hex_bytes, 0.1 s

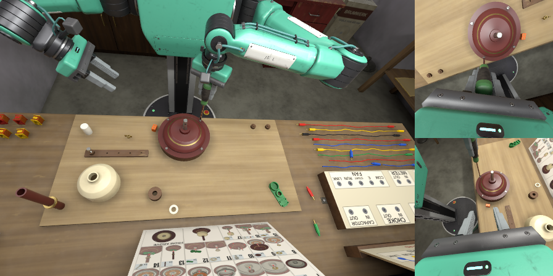R -218 433 422, 67 74 4, 7 -1 -100, 44. L 67 478 453, -1 100 0, -90 -1 44, 29. Base. Camera 694, 13 86 50, 99 -15 0

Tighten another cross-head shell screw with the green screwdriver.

80080080080080080098D7F47FC8097F7801551FFB800800800
